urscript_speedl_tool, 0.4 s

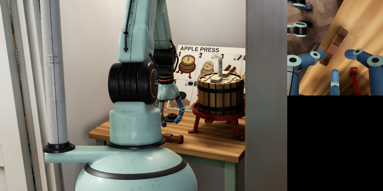R 54 622 1671, 1 100 1, 48 -1 88, 45, tips 0 -31 146, 26 15 146, -27 15 146. Base. Camera 1423, -2 30 95, 100 6 0

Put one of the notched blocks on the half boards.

speedl(in_tool([0.000, -0.002, 0.032, 0.00, 0.00, 0.00]), a=5)
rq_move(175)
set_thumb([0.000, 0.000, 0.000])
set_index([0.000, 0.000, 0.000])
set_middle([0.000, 0.000, 0.000])
set_base([0.000, 0.000, 0.000])
